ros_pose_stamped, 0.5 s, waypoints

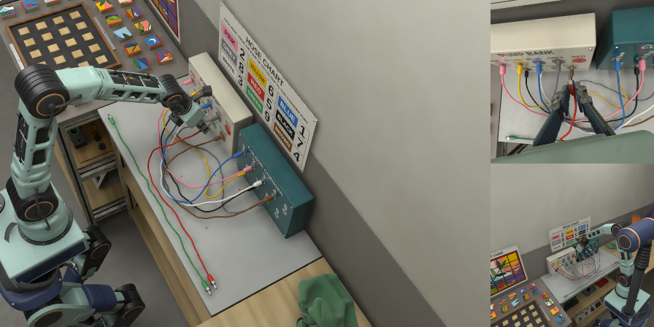R 560 9 180, 41 7 -91, 14 -99 -1, 14. Base. Camera -12 -875 1543, 37 42 -83, 81 -58 6
pose: {position: {x: 0.5596, y: 0.0086, z: 0.1803}, orientation: {x: -0.974, y: -0.070, z: -0.214, w: 0.021}}
gripper: {position: 0.0144}
base: {forward: 0.0000, left: 0.0000, turn_left: 0.000}

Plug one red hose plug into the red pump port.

pose: {position: {x: 0.5936, y: -0.0084, z: 0.1425}, orientation: {x: -0.976, y: 0.035, z: -0.215, w: -0.005}}
gripper: {position: 0.0078}
base: {forward: -0.0004, left: -0.0002, turn_left: 0.000}
